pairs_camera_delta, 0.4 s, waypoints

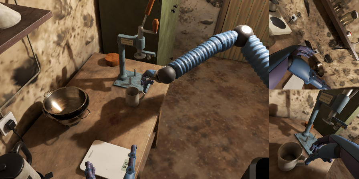R 55 -14 1311, -34 63 69, -14 -76 63, 33, tips 15 18 144, 24 66 142, 6 65 142, -9 31 70. L -64 192 648, -27 -70 66, 92 -39 -5, 116, tips 15 27 139, 23 -111 142, 6 -111 142, -11 -111 137. Camera 1864, 1 -74 -68

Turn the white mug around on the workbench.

R: position x=-2 y=+7 z=-15 rotation rx=+1.8 ry=+6.2 rz=-11.9 grip=+3 thumb thumb_x=+0 thumb_y=-2 thumb_z=+0 index index_x=+0 index_y=+1 index_z=+0 middle middle_x=+0 middle_y=+2 middle_z=+0 ring ring_x=+0 ring_y=+0 ring_z=+0 | L: position x=+0 y=+0 z=+0 rotation rx=+0.0 ry=+0.0 rz=+0.1
